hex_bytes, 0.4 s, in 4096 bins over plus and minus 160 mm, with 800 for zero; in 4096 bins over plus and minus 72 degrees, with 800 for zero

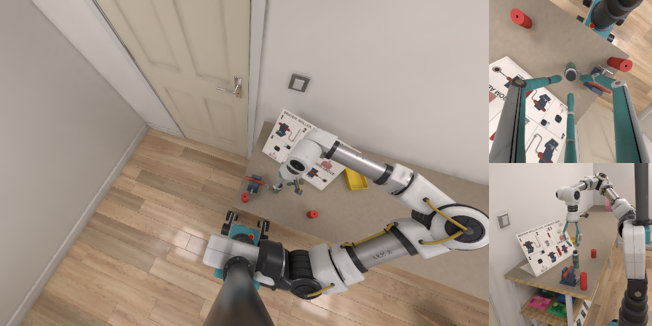R 173 738 194, 0 100 0, -94 0 35, 42, tips 0 -28 200, 24 14 200, -24 14 200. Base. Camera 944, 0 93 36, 100 0 0

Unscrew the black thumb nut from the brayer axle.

811804981800800800C1B800800800800800800800800800800800800
